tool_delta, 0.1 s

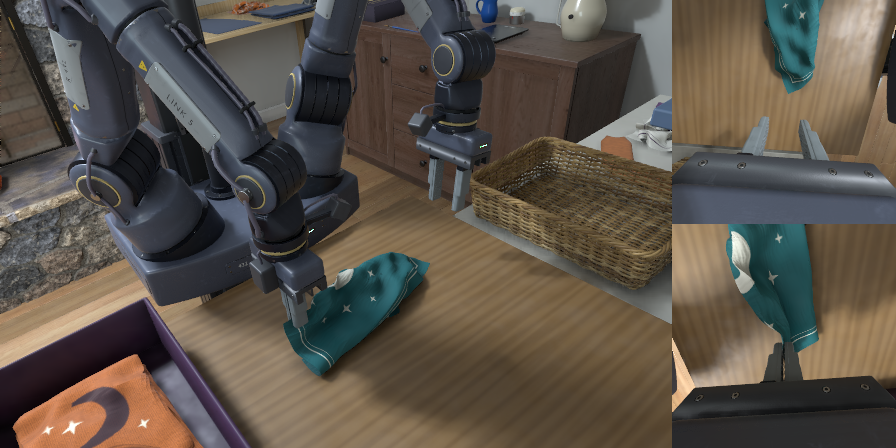R -103 484 501, 0 100 1, 61 0 -79, 2. L 140 431 696, -9 99 -7, -61 0 80, 40. Base. Camera 558, -6 55 83, 100 10 0

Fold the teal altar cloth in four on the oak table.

R486500513500500500499 L510497510500497500500
